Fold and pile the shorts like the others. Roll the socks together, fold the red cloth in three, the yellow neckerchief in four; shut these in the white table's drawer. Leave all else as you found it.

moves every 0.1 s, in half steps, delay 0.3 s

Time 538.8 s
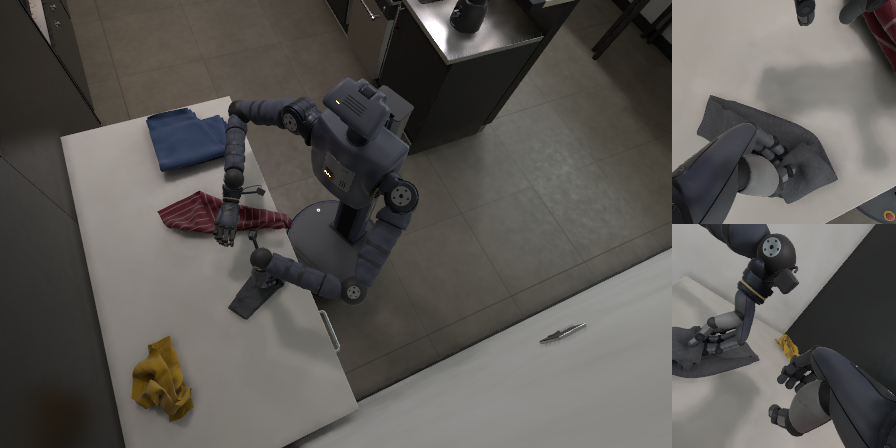C564 R446842391495586450492450414030t515524624i521569625m504569625r487570622l472572609e445816515 L485858367557579524573438531000t521455622i521438627m503443626r488449622l473447609e552804335

L504500504497500506500t499474486i499525490m501511495r500499500l500499500
L501500501495500510500t496494497i500513496m501504498r500495500l499495500
L499498501495500513500t494508502i500505498m501499499r500493500l499493500
L499498499495500513500t494511502i499503498m501498499r500493500l500494500
L497500500495500515500t494511501i499501498m500497499r500494500l500494500
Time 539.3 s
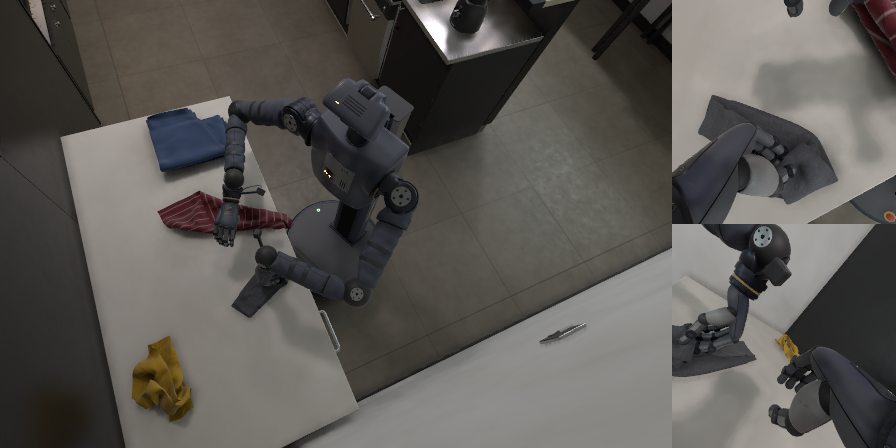C564 R446842391495586450492450414030t515524624i521569625m504569625r487570622l472572609e445816515 L488858368555581523574441532000t521455622i522438627m503442626r488448622l473447609e554804334

L499500499494500517500t496508500m500497499r500496500l500495500
L500500500492500515500t497508500i500497500m500497500r500496500l500495500
L500498500494500517500t498508500i500495501m500496501r500495500l500495500
L499498499492500518500t500503500m500497501
L499498499491500519500t502501500i500496500m500496500r500496500l500496500
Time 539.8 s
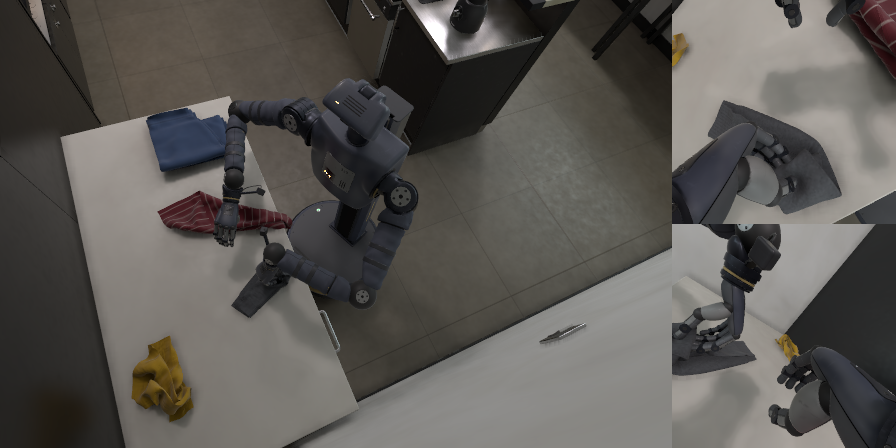C564 R446842391495586450492450414030t515524624i521569625m504569625r487570622l472572609e445816515 L487858368543588519581453534015t514470624i521440625m504439625r488439622l472437609e559804332

L499500501492500521500t502499500
L500500500492500521500t501501500i500496500m500496500r500496500l500496500
L500500500491500522500t501501500
L500500500489500524500t501503500i500496500m500496500r500496500l500497500
L500502500490500525500t501503500l500498500
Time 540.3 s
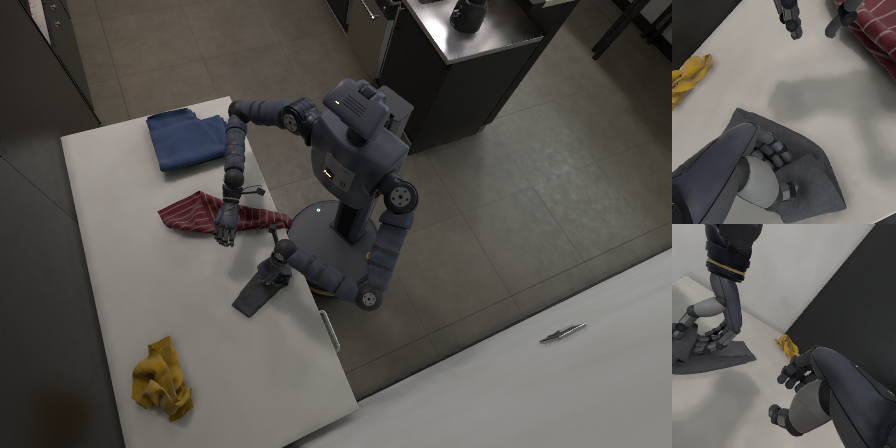C564 R446842391495586450492450414030t515524624i521569625m504569625r487570622l472572609e445816515 L486858368527595512588470537025t514474624i521434625m504433625r488433622l473431609e565806331

L503500500492500524500t500504500i500498500r500498500l500498500
L504500502490500525500t500503500m500499500
L504498502487500528500t500503500i500499500m500499500r500499500l500498500e534512501
L506498503486500529500i500499500l500499500
L507494502487500531500t500502500i500498500m500499500r500499500l500499500
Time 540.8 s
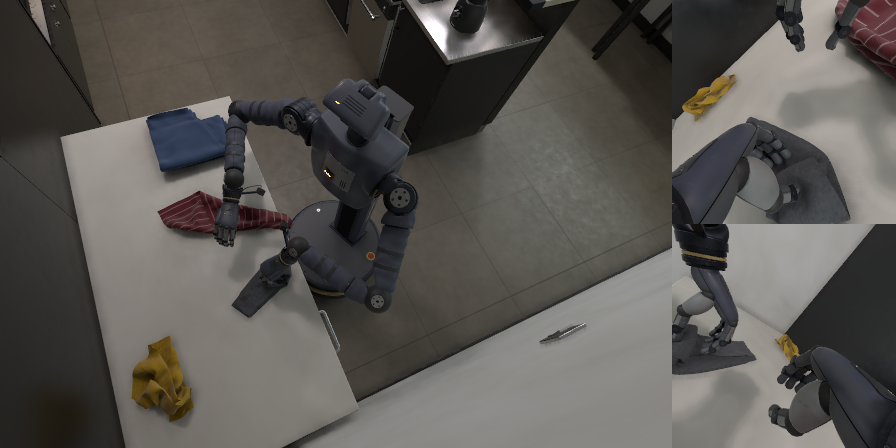C564 R446842391495586450492450414030t515524624i521569625m504569625r487570622l472572609e445816515 L485858367506600503592493539034t515478624i521429625m504429625r488428622l473427609e572809330

L508496503489500529500m500499500r500499500l500499500
L506494503489500526500t500502500m500498500r500499500
L504494502492500521500m500499500r500499500l500499500
L504492502494500514500i500499500m500499500r500499500l500499500
L507492502
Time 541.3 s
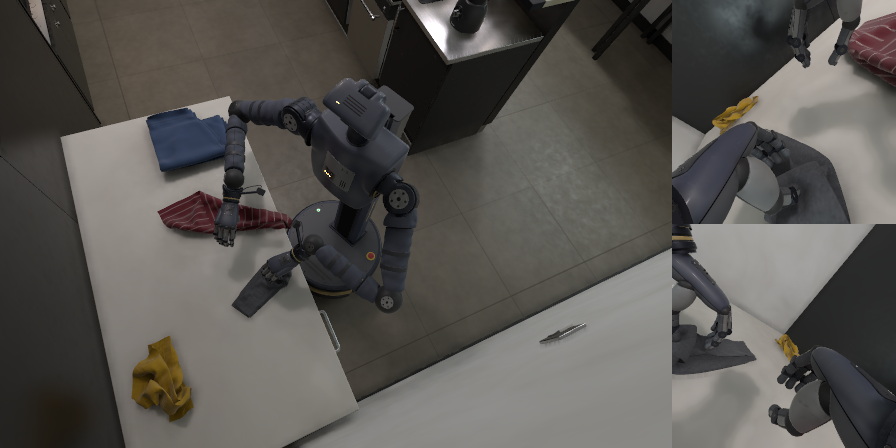C564 R446842391495586450492450414030t515524624i521569625m504569625r487570622l472572609e445816515 L486856367479597491590522538037t515480624i521427625m504428625r488427622l473425609e582813332

L510492505500500497500t500502501r500499500
L514490506505500487500e491482490
L517488506509500481500e482476486
L518488508513500472500t500499500e475474485
L518488508513500469500e472474487
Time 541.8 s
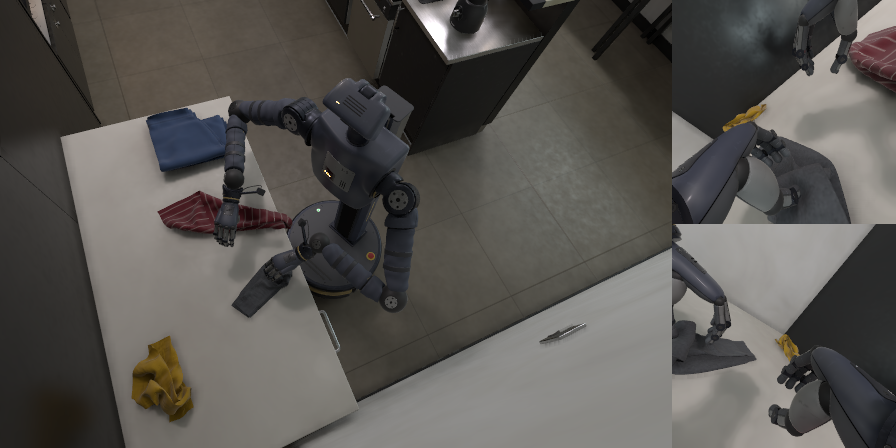C564 R446842391495586450492450414030t515524624i521569625m504569625r487570622l472572609e445816515 L488854368473596489588529537040t515482625i521426625m504426625r488426622l473424609e587815333

L513490505508500479500
Lt500499500
hold
hold
hold
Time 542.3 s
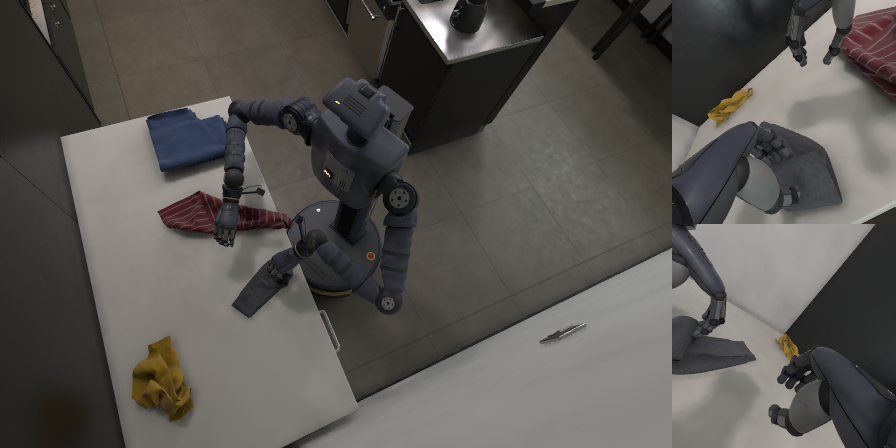C564 R446842391495586450492450414030t515524624i521569625m504569625r487570622l472572609e445816515 L492851370493600497592507539040t515481625i521426625m504426625r488425622l473424609e582809329

L499494501t500502500i500497500m500497500r500497500l500497500
L500488503500500503500t500503500i500496500m500496500l500496500
L501486501498500504500t500504500i500496500m500495500r500496500l500495500
L501490501498500504500m500497500
L503492503497500506500t500504500i500496500m500496500r500496500l500496500
L503496503497500508500i500497500m500498500
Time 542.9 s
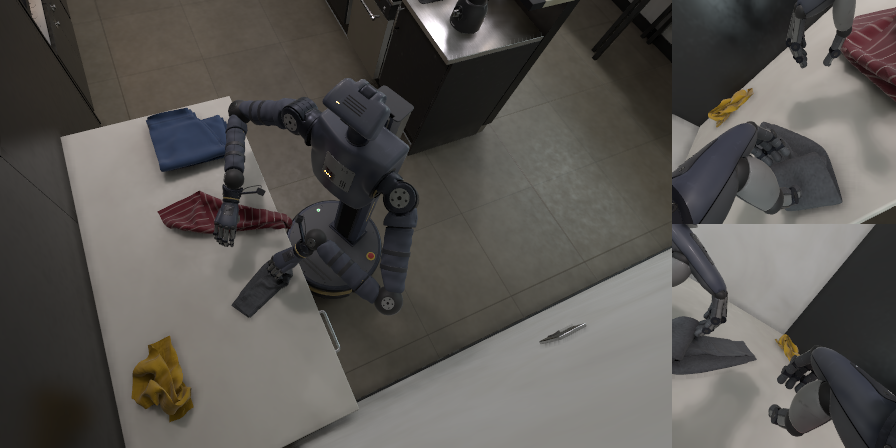C564 R446842391495586450492450414030t515524624i521569625m504569625r487570622l472572609e445816515 L492850370493600497592508539043t515482625i521424625m504424625r488423622l473422609e581809329

L506498503495500510500t500505500i500495500m500496500r500495500l500496500
L507500502495500510500i500497500r500497500
L513502505494500514500t500504500i500496500m500496500r500496500l500497500
L518508508492500521500t500504500i500497500m500497500r500497500l500497500
L526512511489500526500i500497500m500497500r500497500
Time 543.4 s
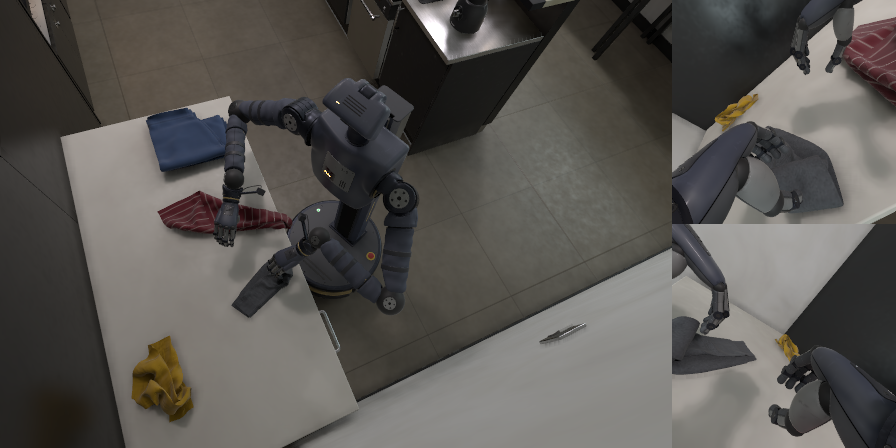C564 R446842391495586450492450414030t515524624i521569625m504569625r487570622l472572609e445816515 L493848371486599494591515538054t515487625i521419625m504419625r487418622l473415609e583810330

L532518514489500526500t500501500i500499500m500499500r500499500
L524520511494500517500e538518514
L510522505t500498500i500502500m500502500r500502500l500502500e514508506
L500526500503500494500t501493500i500504500e496502501
L497530500506500486500t500499500i500503500m500503500r500503500e487498498
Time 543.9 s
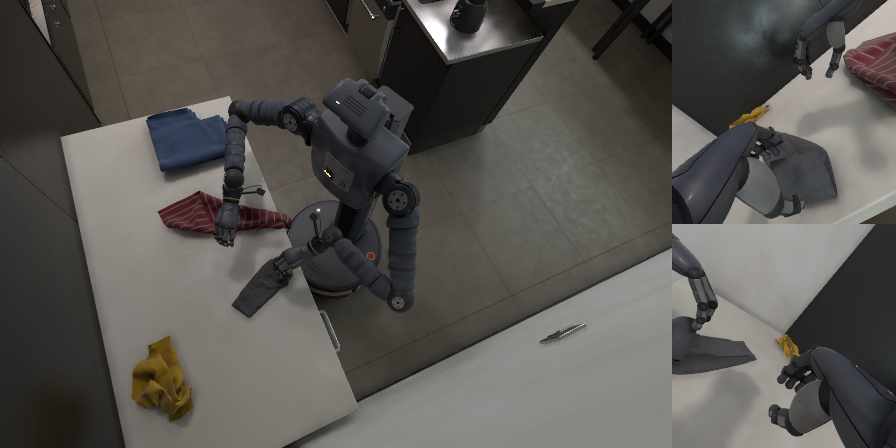C564 R446842391495586450492450414030t515524624i521569625m504569625r487570622l472572609e445816515 L498851373467593486586536536063t515492625i521414625m504414625r487414622l473411609e596816334

L496532498511500476500t500495500i500504500m500503500r500507500l500506500
L496532498511500471500t501483498i500510499m500507499r500507500l500508500
L494520497508500479500t500498500i500502500m500502500r500504500l500505500
L496508498t501488498i500509499m500506499r500506500l499506500
L499504499t499506500i500499500m500502500r500499500l500499500
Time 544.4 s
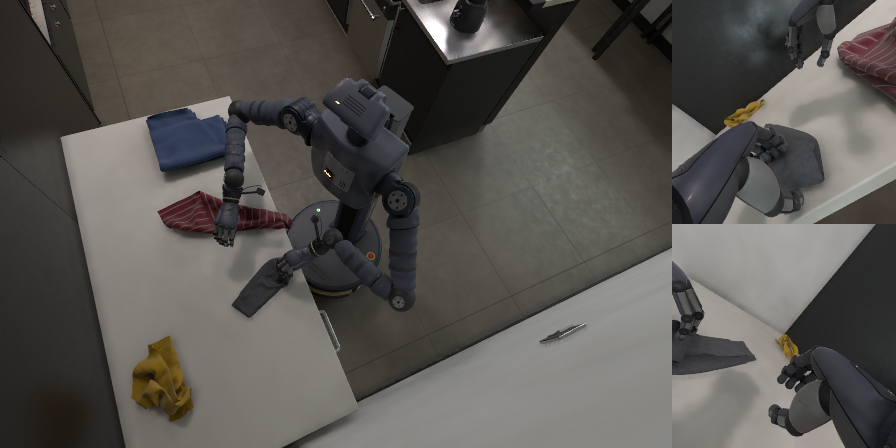C564 R446842391495586450492450414030t515524624i521569625m504569625r487570622l472572609e445816515 L499859373477597491589524538054t515487625i521419625m504418625r487419622l473417610e592815333

L499504499500500500500t499502500i500501500m500503501r500501500l500500499
L499506499499500501500m500502501l500499500
L497506497500500503500t500499500i500503500m500503500r500503500l500502500
L496504498500500503500t501493499m500501500r500505500l500505500
L497504497500500503500t502478495i499510498m500505499
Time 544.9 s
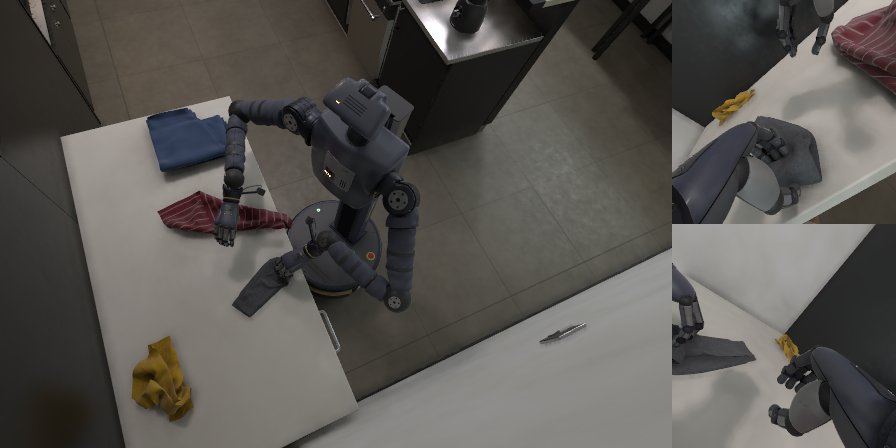C564 R447842391495586450492450414030t515524624i521569625m504569625r487570622l472572609e445816515 L498860373483598493590519538044t515481624i521423625m504422625r487422622l473421609e590815333

L499506499498500504500t503464488i499518496m500509498r500504500l500504500
L499506499498500504500t504462483i499522494m501512497r500504500l500503500
L499504499498500504500t503476489m501510498r500505500l500505500
L499504499497500506500t501489496i500513497m500508499r500506500l500506500
L499504499497500506500t500495499i500511498m500506500r500505500l500505500
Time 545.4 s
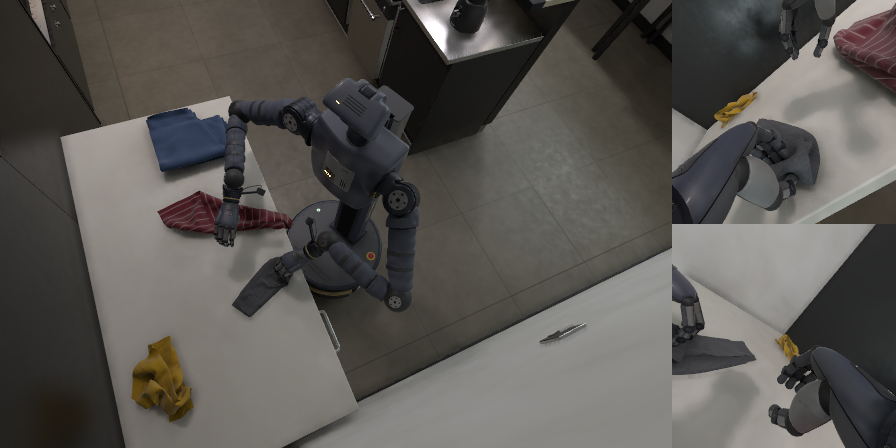C564 R446842391495586450492450414030t515524624i521569625m504569625r487570622l472572609e445816515 L496860372479597492590523538017t516462620i521432624m504428624r487428622l473426609e591816333

L499504499497500506500t500497500i500509498m500505500r500505500l500505500
L499506499497500508500t499499501i500507499r500505500l500504500
L497506497497498508500
L497506497495498510500i500506499m500503500l500502500
L497504497494500514500t500494498i500508498m500504500r500503499l500502500
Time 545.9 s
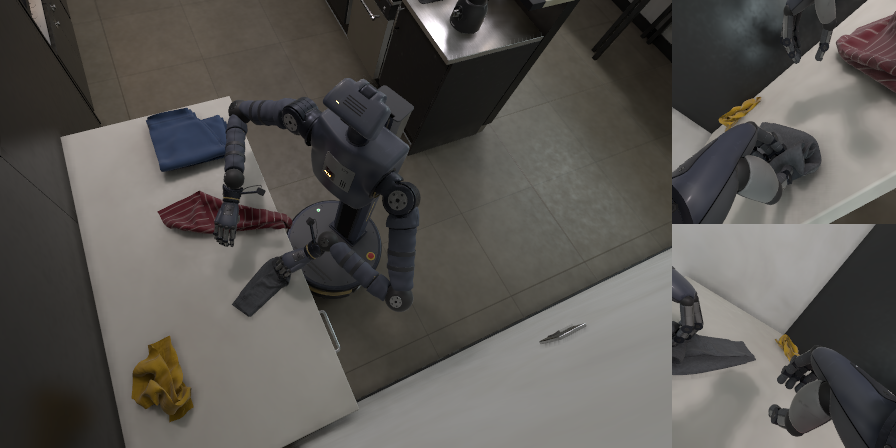C564 R446842391495586450492450414030t515524624i521569625m504569625r487570622l472572609e445816515 L495860372473596489588529537006t517457620i521437624m504435624r487435622l473434609e593817334

L499506499491500519500t501488495i500511497m500506499
L499506499489500524500t501483493i499513496m500507498l500502500e523514514
L500504500489500526500t502475487i499518493m501509496r500502500
L501504499490500525500t502476488r500503500
L500504500494500517500t502479489i499518493m500509497l500502500
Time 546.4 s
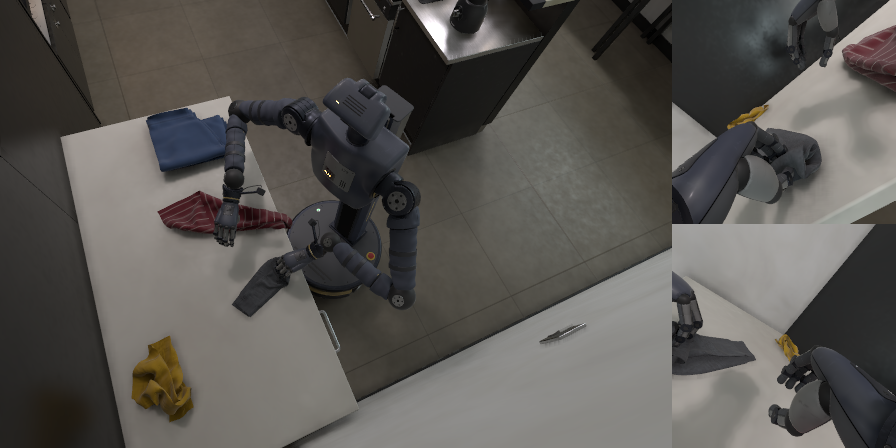C564 R446842391495586450492450414030t515524624i521569625m504569625r487570622l472572609e445816515 L494860372463591484584541536005t517458621i521438625m504437625r487439622l473438609e596820336

L500502500t501486494i499515495m500507498
Lt500490496i499513496m500506498r501503499
Lt500491496i500512496
Lt499495499i500510498m500505499l500501500
Lt499495499r500502500
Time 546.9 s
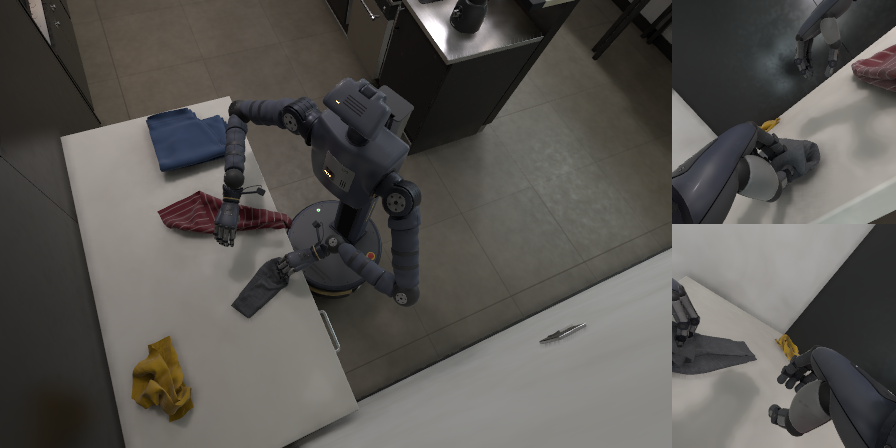C564 R446842391495586450492450414030t515524624i521569625m504569625r487570622l472572609e445816515 L494860371448583478576556532003t517456621i521437625m504437625r487440622l473440609e600823339

L499500499498500507500t501482492i499516494m500508497
L499498499495500513500t504468481i499524490m501513495r500503500l499501500
L499498499495500510500t504467480i499524489
L500500500i495524489m501513494l500501500
Lt503467480i489519492m500515494r500503499l500502500
Li489518492
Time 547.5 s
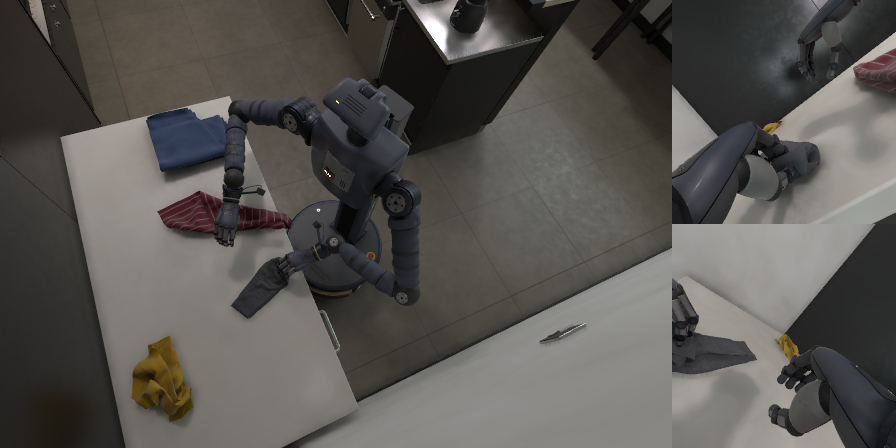C564 R446842391495586450492450414030t515524624i521569625m504569625r487570622l472572609e445816515 L493860371445580477573560531003t518457622i525439626m504438625r487442622l473441609e601823340

Lt505468480i492520491l500502500
Li498524489m502516493
Lr500503500
hold
Lt509468480
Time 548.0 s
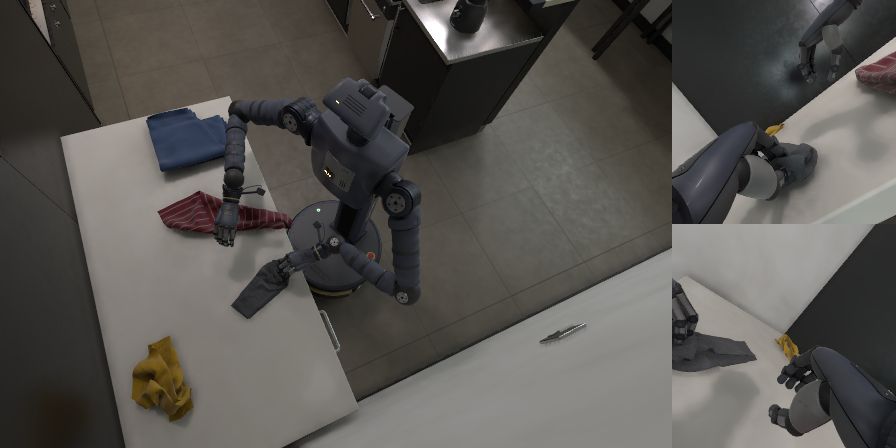C564 R446842391495586450492450414030t515524624i521569625m504569625r487570622l472572609e445816515 L493860371443579476572562531001t511455621i518440625m503438626r487444622l472444609e602824341

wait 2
L500494500502500496500
L500486500505498490500
L500478500506496486500
L499472501509496483500
L497470500511494476500e463484480
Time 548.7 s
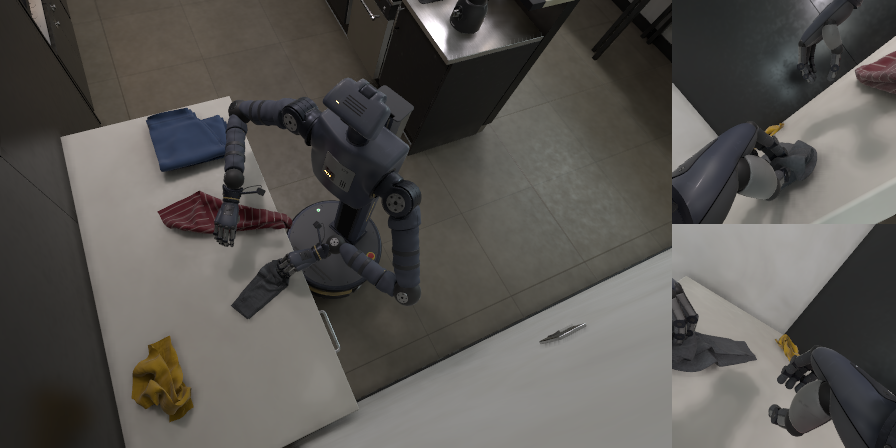C564 R446842391495586450492450414030t515524624i521569625m504569625r487570622l472572609e445816515 L494859371445580476574560531001t512455621i520440625m504438626r487445623l473445609e601823340

L497470500513492472500e453482478
L494474500514492471500
L494478497515492472500
L494482497515492472500
L493484495515490472500t509467480
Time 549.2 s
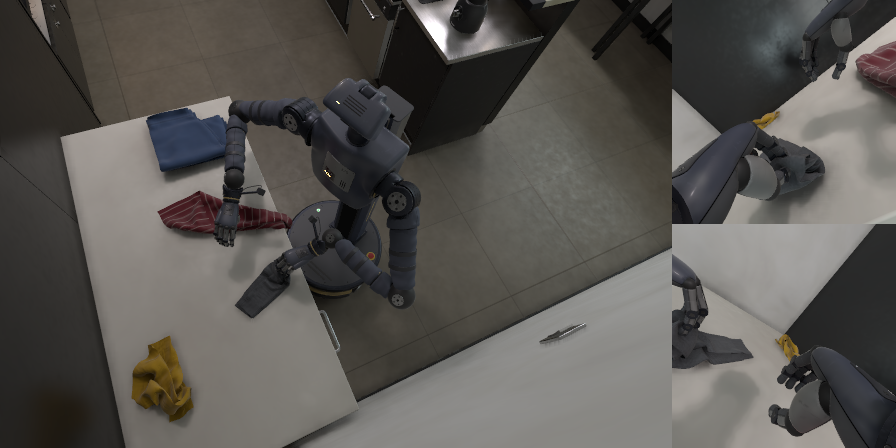C564 R446842391495586450492450414030t515524624i521569625m504569625r487570622l472572609e445816515 L494853371461590481581544539001t512455621i520441625m504438626r487445623l473445609e594820336

L490486495515490472500
L489490494515490472500l500501500
L489492494515490472500i500524489e451482494
L489494494517490474500
L490496493517492474500
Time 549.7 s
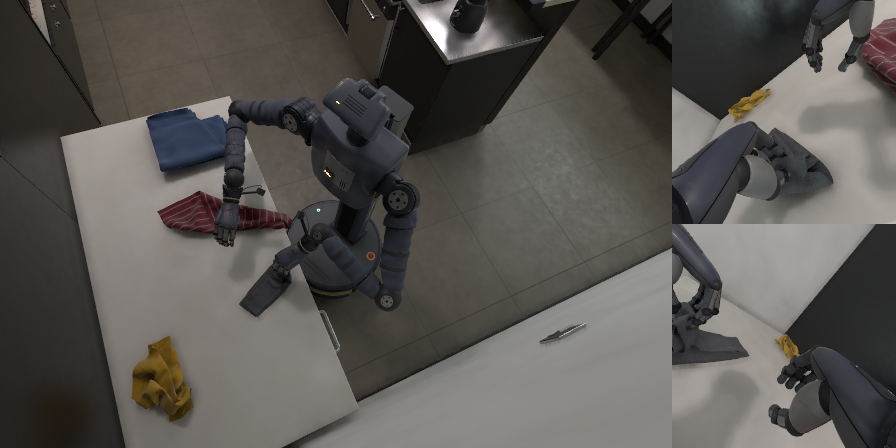C564 R446842391495586450492450414030t515524624i521569625m504569625r487570622l472572609e445816515 L493848371488599493585513551001t512455621i520441625m504438626r487445623l473445609e579816334

L489498491518492475500t508466479m500516493
L488500490518490475500
L488504490520488474500
L485506489518488475500
L484506488519488477500r501502499
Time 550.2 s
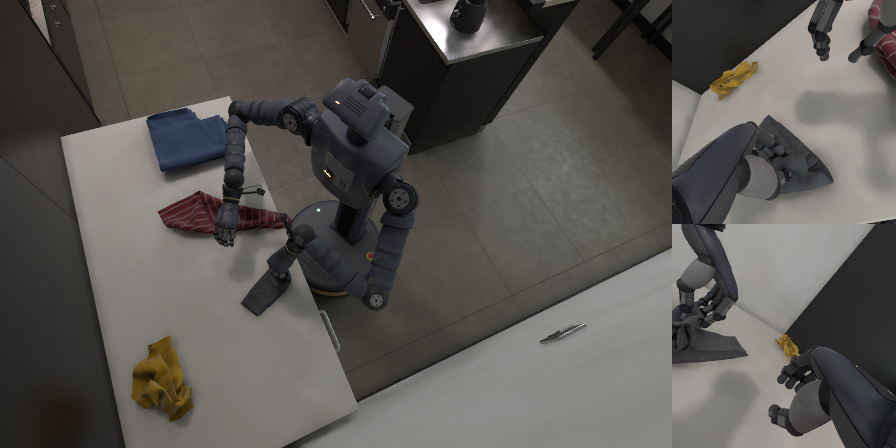C564 R446842391495586450492450414030t515524624i521569625m504569625r487570622l472572609e445816515 L491847369510599507581488558000t513456622i522442625m504438626r487445623l473445609e571813333

L485508487519488477500
L485508484519488477500
L482510484521488478500i497523489
L481514482521490478500
L480520478522490480500i497523489
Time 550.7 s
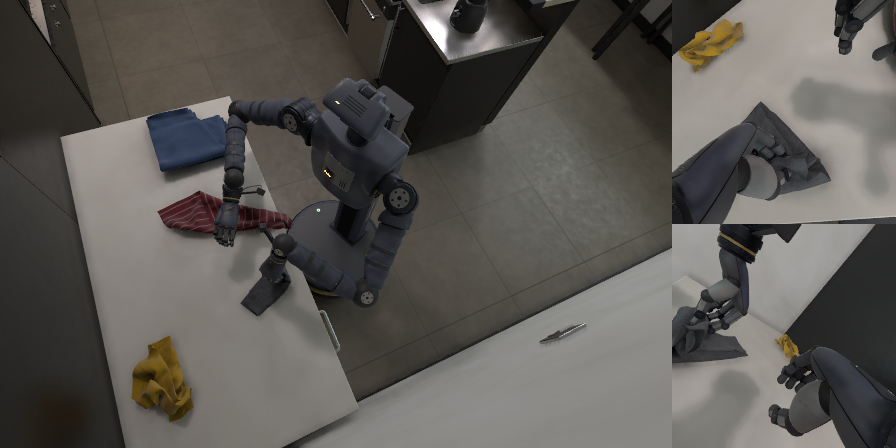C564 R446842391495586450492450414030t515524624i521569625m504569625r487570622l472572609e445816515 L487849367532590529567457561000t512456622i522442625m503439626r487446622l473445609e560812336

L477524475522490480500
L480528478519492482500
L482526481515494486500
L486520485512494489500e479488506
L489514488509496492500e484484501
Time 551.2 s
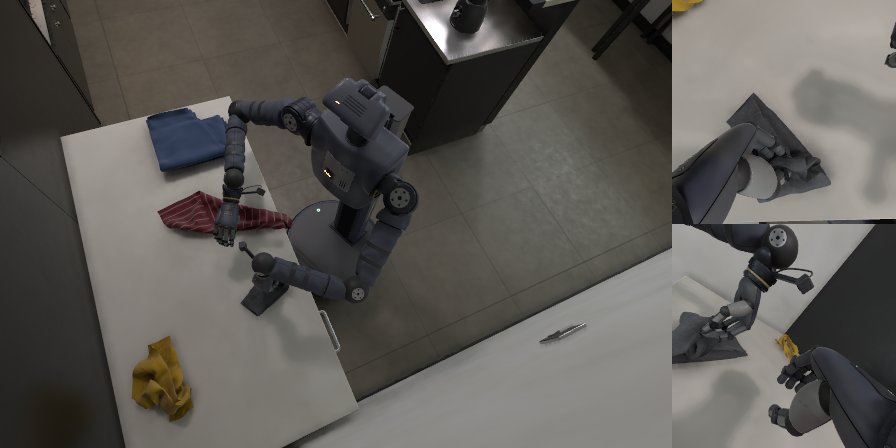C564 R446842391495586450492450414030t515524624i521569625m504569625r487570622l472572609e445816515 L483853362543576548552435556000t512456622i522443625m503439626r488446622l473445609e554812339

hold
hold
L501500499
hold
hold
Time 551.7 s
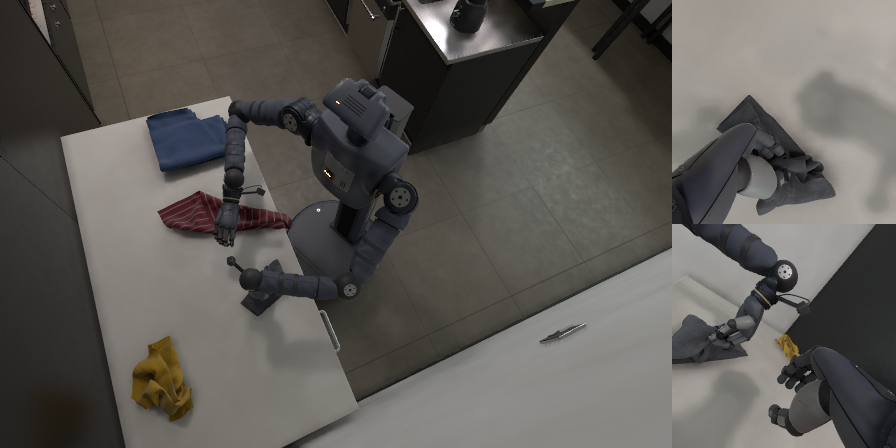C564 R446842391495586450492450414030t515524624i521569625m504569625r487570622l472572609e445816515 L480857359548567557543426551000t511456622i521443625m503439626r488446622l473445609e548810341

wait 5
L500494500
L500486503e498484491
L501480504500502500500e499478487
L504476504500504500500e499478487
L507474507501504499500
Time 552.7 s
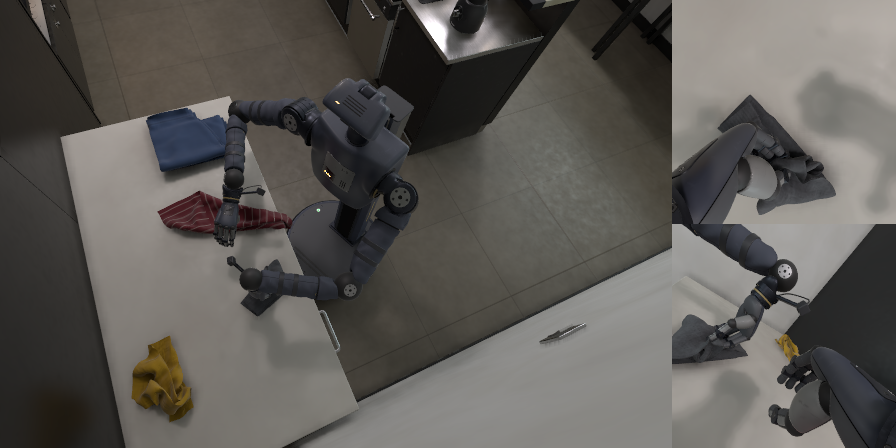C564 R446842391495586450492450414030t515524624i521569625m504569625r487570622l472572609e445816515 L480856359548567557543426551000t511456622i521443625m503439626r488446622l473445609e548810340

L507474510500506500500
L511482515500506500500
L515492516500508500500
L520498522501510499500e510492491
L523500525501510499500e513488488
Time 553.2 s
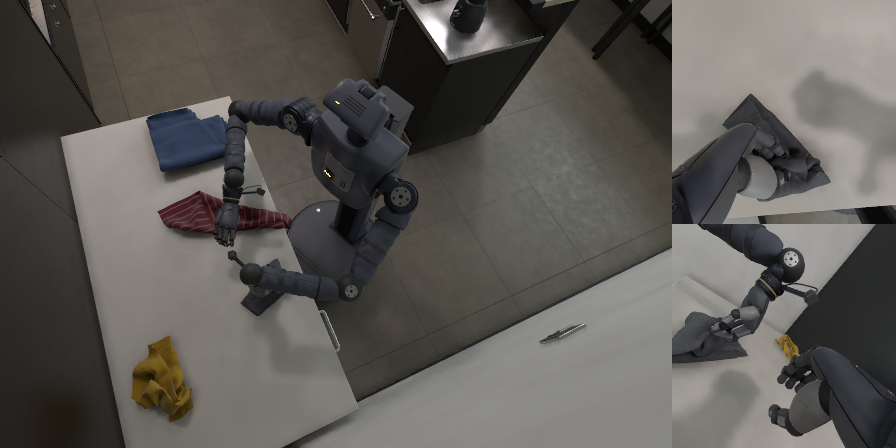C564 R446842391495586450492450414030t515524624i521569625m504569625r487570622l472572609e445816515 L481850361550567554546426550000t511456622i521443625m503439626r488446622l473445609e548805338

L519502521500508500500e510492491
L514506512
L507514507
L503524503501500499500
L501528501
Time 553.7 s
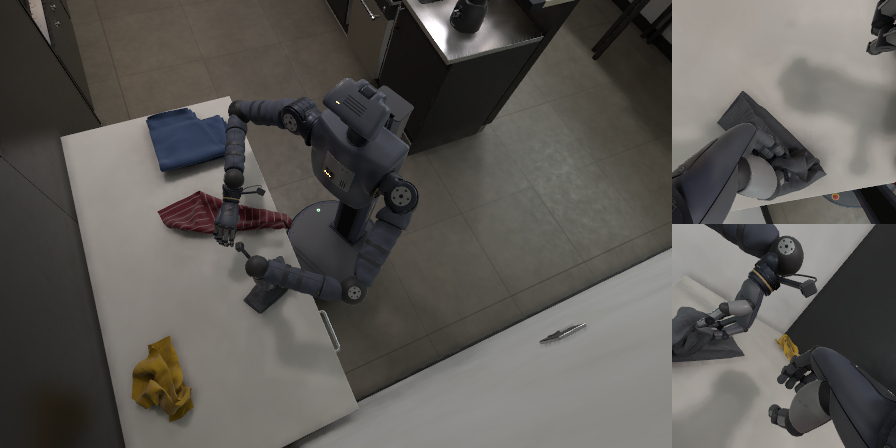C564 R446842391495586450492450414030t515524624i521569625m504569625r487570622l472572609e445816515 L487850367554567550549426546000t511456622i521443625m503439626r488446622l473445609e552804335

L500526500
L501522501
L503518500
L500510500
hold
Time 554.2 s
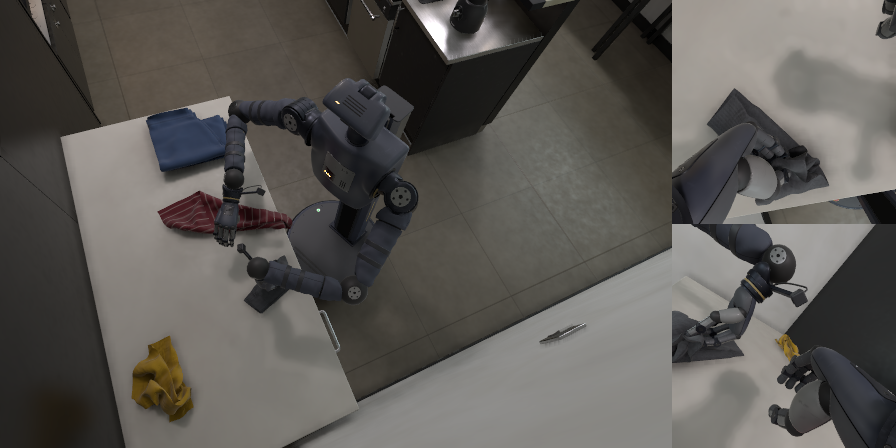C564 R446842391495586450492450414030t515524624i521569625m504569625r487570622l472572609e445816515 L487856367555567551549425546000t511456622i521443625m503439626r488446622l473445609e552807337

hold
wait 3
L504490502494500508500
L507480505485500516500
L510470507481500520500
L511466509479500522500
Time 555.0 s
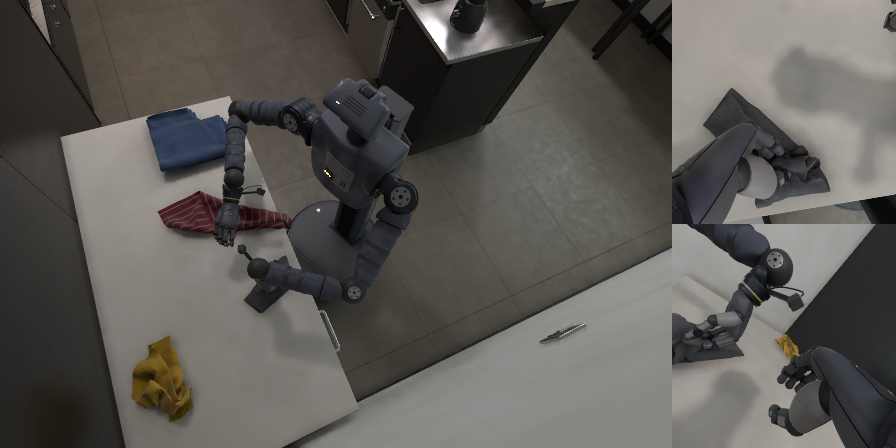C564 R446842391495586450492450414030t515524624i521569625m504569625r487570622l472572609e445816515 L487858367554567551549426546000t511456622i521443625m503439626r488446622l473445609e552807337

L510468507479500522500l500501500
L510474507484500518500
L505488506495500507500r500502499
L500502500504500496500
L495516494513500485500
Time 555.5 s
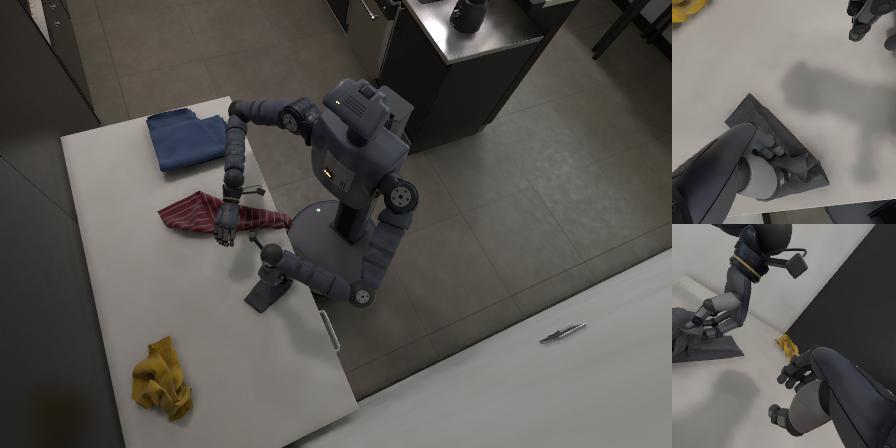C564 R446842391495586450492450414030t515524624i521569625m504569625r487570622l472572609e445816515 L489850368539584537562446558000t511456622i521443625m503439626r488446622l473446609e560805332

L489524488521498478500
L482526484522496477500
L478522479519494480500
L477518478515494484500
L480518478512494489500
